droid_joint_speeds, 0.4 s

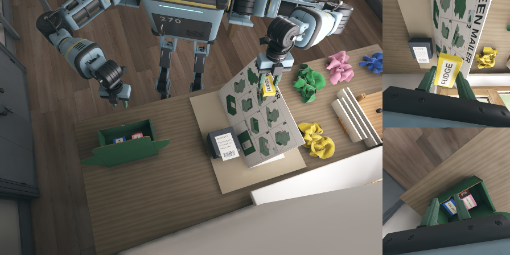R joints 105 42 -80 105 81 -94 58, 503 -199 176, 7 -1 -100, -6 100 -2, 34. L joints 150 73 -100 126 95 -100 63, 409 366 348, 29 13 -95, -22 97 7, 44. Torso joints 436. Base. Camera 917 101 1095, -36 1 -93, -14 99 7

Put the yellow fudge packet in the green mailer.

[0.00, 0.00, 0.00, -0.01, 0.00, 0.00, 0.00, 0.69, 0.00, 0.00, 0.00, 0.00, 0.00, 0.00, 0.00, 0.62, 0.000, 0.022, -0.086, 0.086]
